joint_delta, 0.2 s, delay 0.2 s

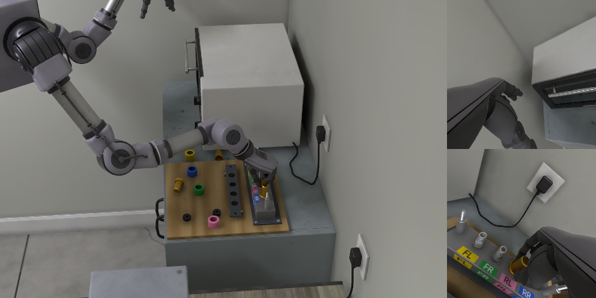R joints 15 28 78 10 -60 29, 551 -529 62, 2 -1 -100, 86 -50 2, 5, tips 12 32 124, 22 59 124, 5 45 63, -12 42 56, -28 39 51. L joints 43 -13 97 -14 -103 -2, 618 191 327, 0 0 -100, -100 0 0, 96, tips 15 12 123, 26 -105 124, 5 -106 125, -16 -106 122, -40 -102 103. Torso joints 697. Base. Camera -442 -1766 1354, 45 66 -59, 82 -57 0

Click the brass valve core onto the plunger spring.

R506504500509483494495t504519495i499486495m500500500r500500500l500500500 L501500500500499500500 B500500500
